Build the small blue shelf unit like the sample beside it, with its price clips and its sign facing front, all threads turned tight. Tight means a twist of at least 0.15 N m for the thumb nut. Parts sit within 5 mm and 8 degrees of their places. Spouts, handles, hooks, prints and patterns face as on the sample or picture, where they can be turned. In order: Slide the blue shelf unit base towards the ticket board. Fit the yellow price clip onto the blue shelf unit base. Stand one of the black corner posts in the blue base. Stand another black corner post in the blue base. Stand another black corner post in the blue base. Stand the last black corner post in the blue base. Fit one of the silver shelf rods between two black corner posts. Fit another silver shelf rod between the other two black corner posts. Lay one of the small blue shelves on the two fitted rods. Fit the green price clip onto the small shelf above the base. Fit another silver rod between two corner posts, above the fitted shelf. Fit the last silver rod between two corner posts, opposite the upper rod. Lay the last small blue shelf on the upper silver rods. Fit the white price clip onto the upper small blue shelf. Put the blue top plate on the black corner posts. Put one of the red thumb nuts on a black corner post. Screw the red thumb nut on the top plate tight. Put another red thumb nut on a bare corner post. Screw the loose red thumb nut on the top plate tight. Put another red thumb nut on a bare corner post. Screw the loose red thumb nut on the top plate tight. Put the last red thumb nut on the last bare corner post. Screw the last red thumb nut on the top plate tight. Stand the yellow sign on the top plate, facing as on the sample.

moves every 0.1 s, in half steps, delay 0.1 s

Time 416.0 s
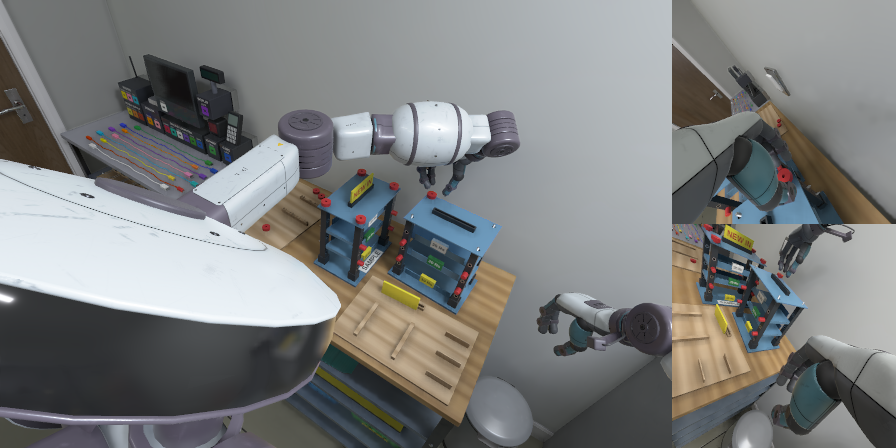C542 R635674356500600500497500600031t522532653i533584654m509583654e623595220 L586650463502600501571499429034t521470653i534415654m509415654e493597422

L488522497e488486505
L498522500e498494501
L502512500e500498500
hold
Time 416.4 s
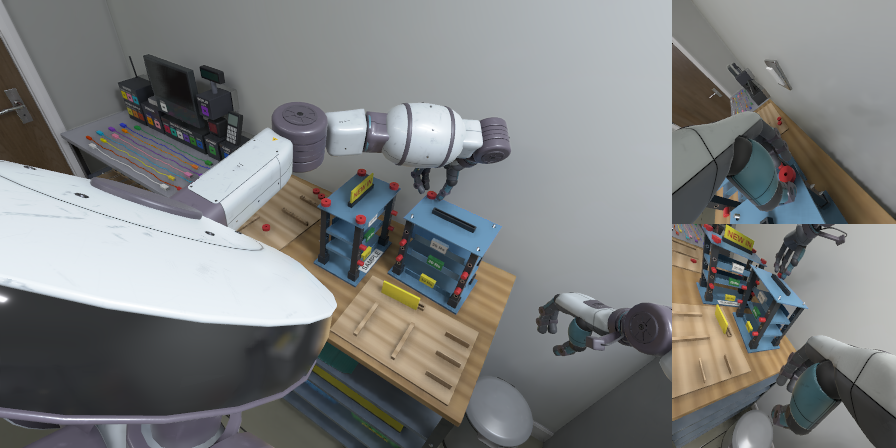C542 R635674356500600500497500600031t522532653i533584654m509583654e623595220 L583655463502600500571499429034t521470653i534415654m509415654e490595423

hold
hold
hold
L502504500t500498500i500501500m500502500
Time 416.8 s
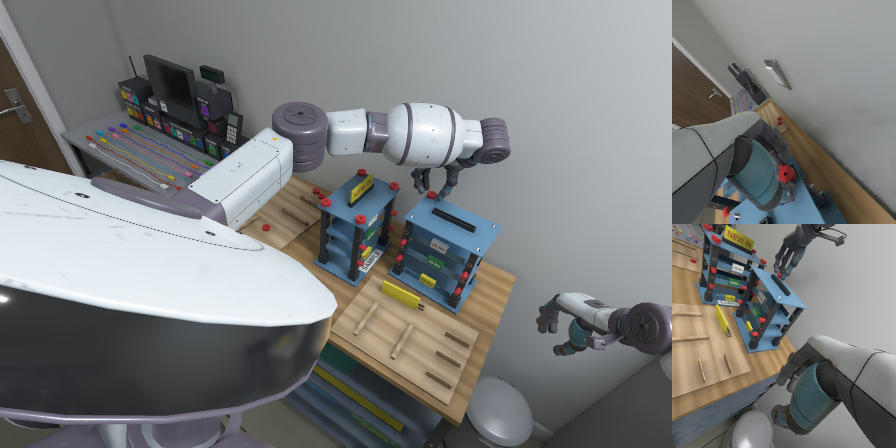C542 R635674356500600500497500600031t522532653i533584654m509583654e623595220 L583655463502600500571499429034t521470653i534415654m509415654e490594423

L502506500t500495500i500504500m500505500e502490499
L500506500t500495500e499482498
L500502500t500495500i500504500m500505500e503484497
Lt500496500i500504500m500505500e500492498
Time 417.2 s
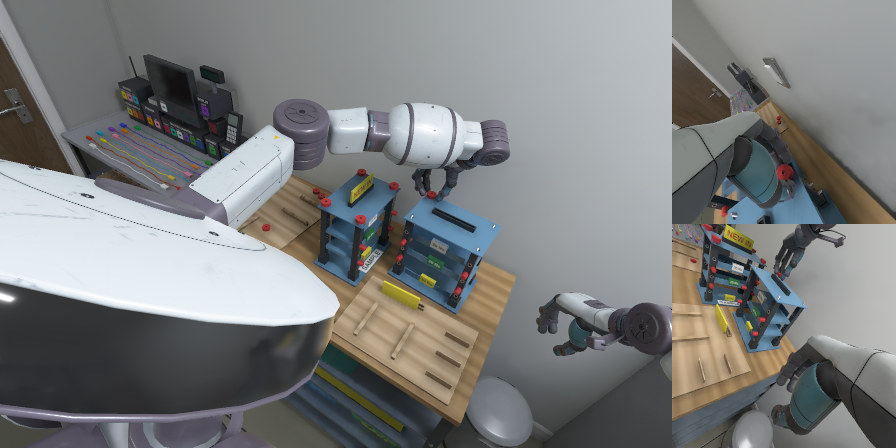C542 R635674356500600500497500600031t522532653i533584654m509583654e623595220 L584656463502600500571499429026t521465653i534418654m509419654e490593423

Lt500501500i500504500m500505500
Li500504500m500501500
L500500502500504500500i500504500m500499500
L500502500500520500500i500504500
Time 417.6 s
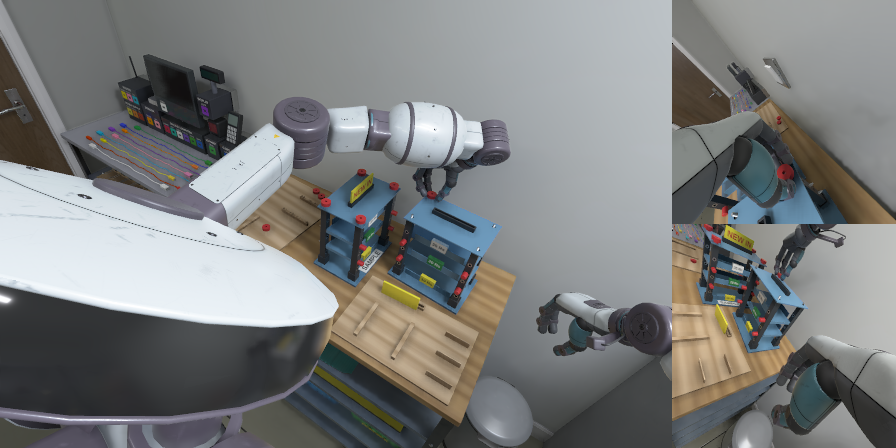C542 R635674356500600500497500600031t522532653i533584654m509583654e623595220 L584656463502600500571499429023t521466653i534423654m509422655e490592423

L500500500500542500500i500504500
L498500500500568500500i500505500e431480531
L496502499500590500500t500497499i499501499m500502499
L497502497500600500500t500491498i499502499m500504498
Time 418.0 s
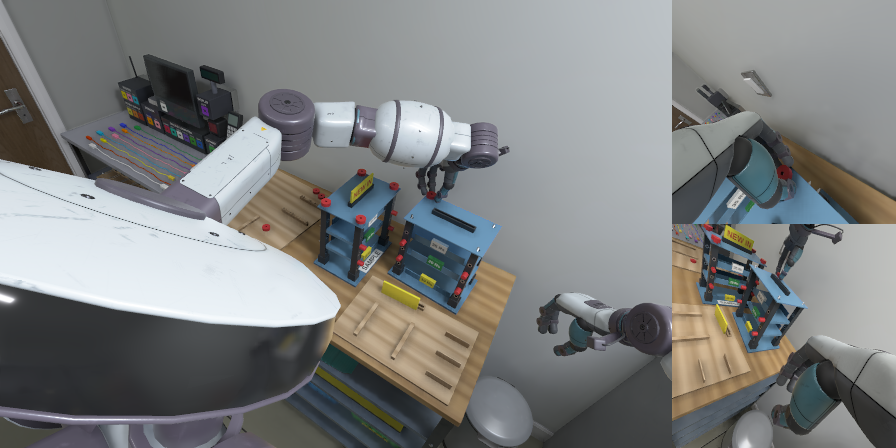C542 R635674356500600500497500600031t522532653i533584654m509583654e623595220 L584656463502600500539499408021t522466653i534427655m509421655e482590427

L496502499500602498500t500487497i499503498m500507497
L498502500500602498500t499487497i499505499
L498502500500600498500m499508497e401514526
L498502500500594498500
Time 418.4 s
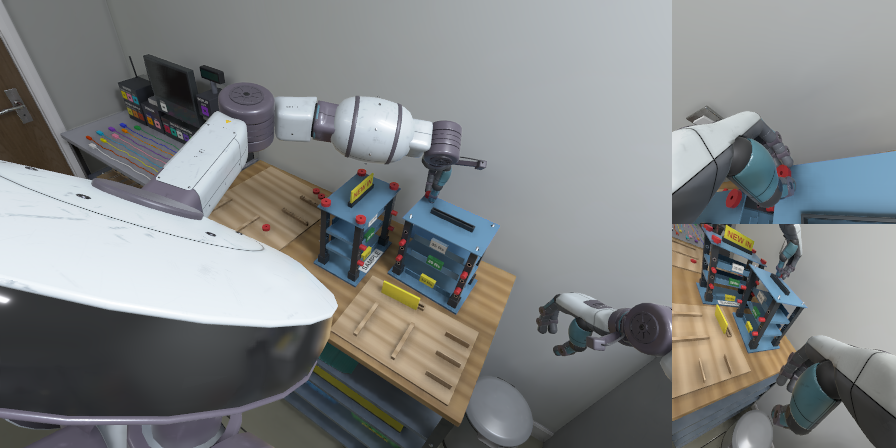C542 R635674356500600500497500600031t522532653i533584654m509583654e623595220 L584656462501600500466500406017t523462653i533428654m509421654e461590434

L498502501499588498500
L500502502499582498500e451520509
L499502504499574498500
L500500502499570498500
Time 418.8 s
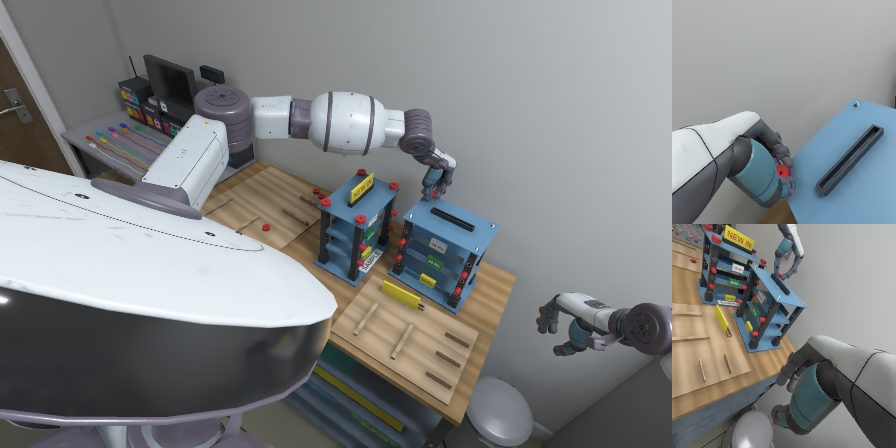C542 R635674356500600500497500600031t522532653i533584654m509583654e623595220 L583655462501600500417501444017t523462653i533429654m508421654e447594437

L500502502499570498500
L499500504500568498500
L499500504500556500500e513524499
L501500502498532500500
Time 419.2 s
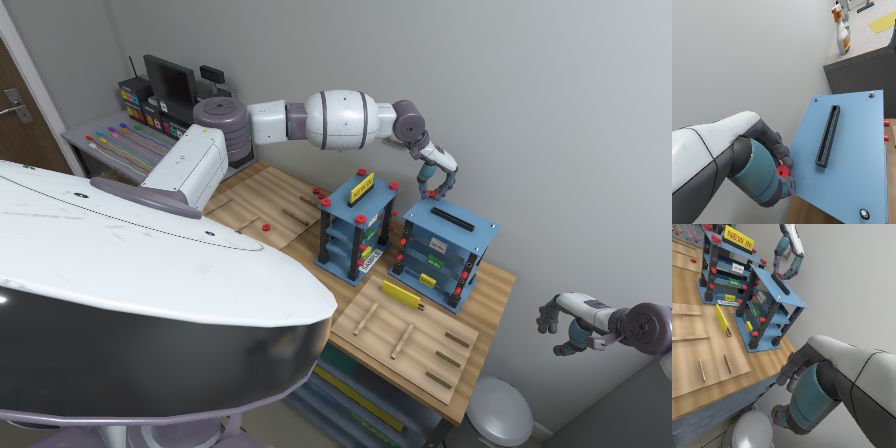C542 R635674356500600500497500600031t522532653i533584654m509583654e623595220 L583655462502600501401502490017t524462653i533429654m508421654e445600438

Lt497489497
hold
hold
hold
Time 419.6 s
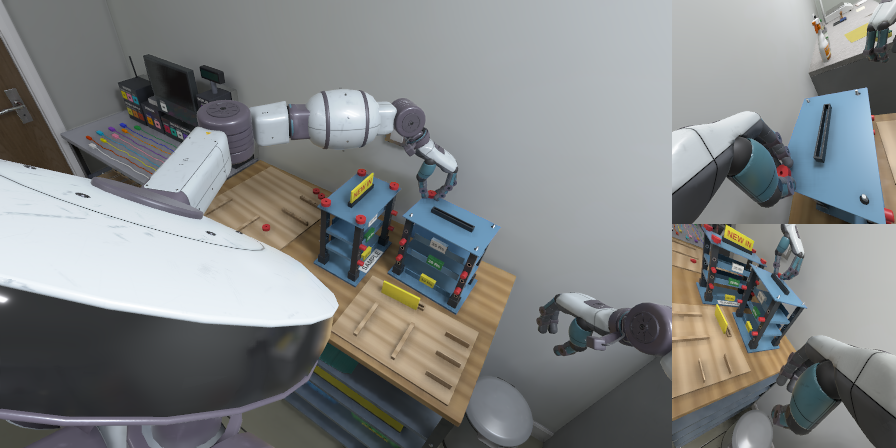C542 R635674356500600500497500600031t522532653i533584654m509583654e623595220 L583655462502600500400502498017t523462653i533429654m508421654e447601437

hold
hold
Lt498494498i500502499m500505498
Lt500499500i500501500m500501500
L500496502t500501500i500499500m500499500
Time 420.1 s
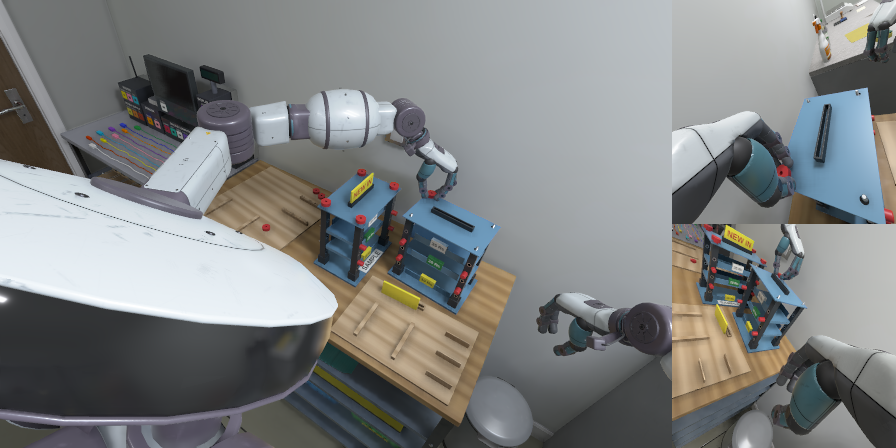C542 R635674356500600500497500600031t522532653i533584654m509583654e623595220 L583655462502600499400502498017t523463653i533429654m508421654e447601437

hold
L500496500t499500500i500499500m500499500
L500496500500496500500t500501500i500499500m500499500
L500496500500480500500t500504500i500496500m500496500
